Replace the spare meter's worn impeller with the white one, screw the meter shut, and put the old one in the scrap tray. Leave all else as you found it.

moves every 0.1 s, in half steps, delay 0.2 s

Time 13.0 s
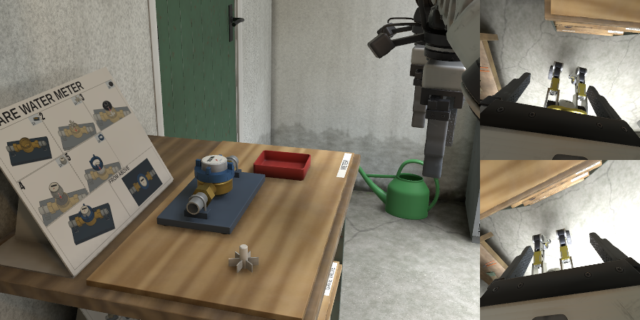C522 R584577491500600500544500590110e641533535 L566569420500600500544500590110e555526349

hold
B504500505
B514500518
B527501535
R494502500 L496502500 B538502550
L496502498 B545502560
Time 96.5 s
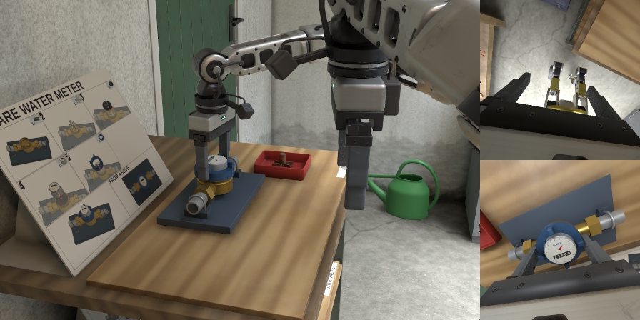C522 R488613517500600500447500415081e558549535 L534569401500600500510500599110e548526331

R500500498500610500500
R500500498500610500500
R500500498500610500500
R500500498500610500500e496484492
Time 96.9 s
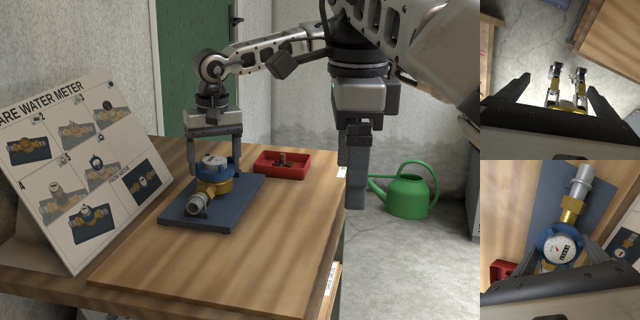C522 R488613517500600500402500482081e558547535 L534569401500600500510500599110e548526331

R500500498500610500500
R500500498500602500500
R498500498500564500500
hold
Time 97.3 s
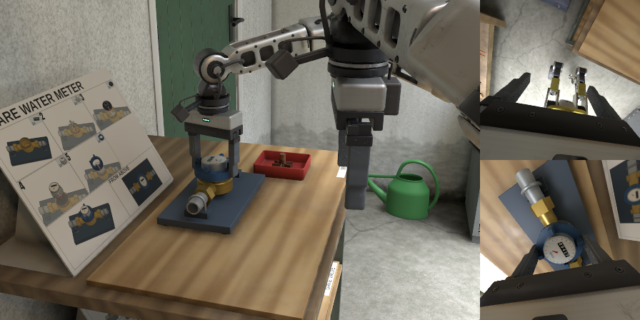C522 R488613517500600500421500561081e558545534 L534569400500600500510500599110e548526331

R498500498500504500500
hold
hold
R498500498500498500517
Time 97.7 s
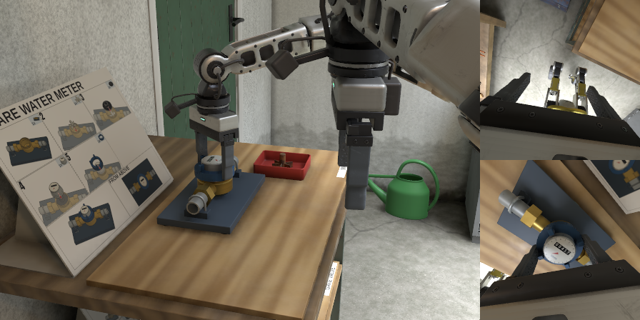C522 R488613517500600500442500581081e557544533 L534569401500600500510500599110e548526331

hold
hold
hold
R502500502500492500500
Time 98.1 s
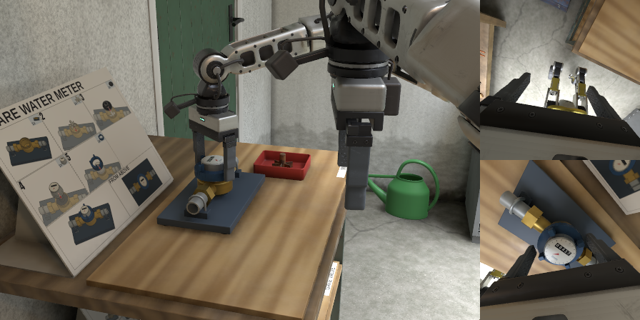C522 R488613517500600500441500581098e557544533 L534569400500600500510500599110e548526331

R500500500500454500500
R500500500500412500500
R500500502500394500500
R500500500500390500500
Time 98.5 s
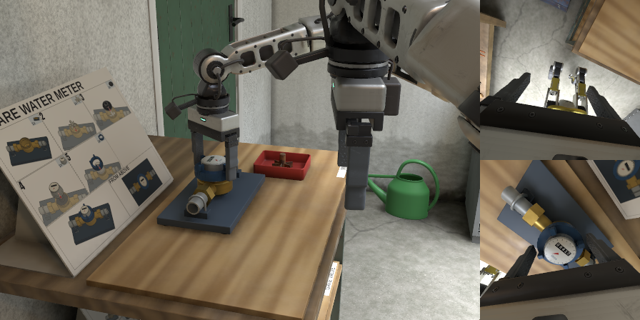C522 R488613517500600500430500571098e557545533 L534569400500600500510500599110e548526331

R500500500500390500500
R500500500500390500500
R500500500500390500500e500502500
R500500500500390500500
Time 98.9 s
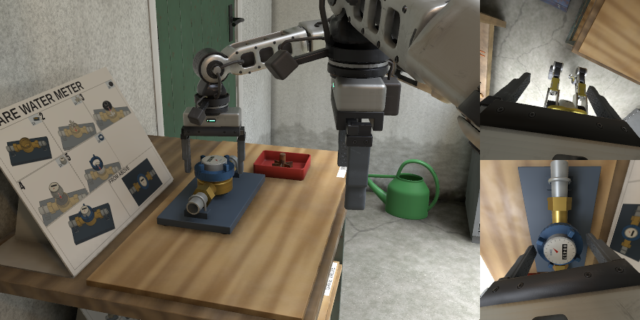C522 R488613517500600500400500497098e558547535 L534569400500600500510500599110e548526331

R500500500500390500500
R500500502500390500500
R500502500500390500500
R500500500500390502500
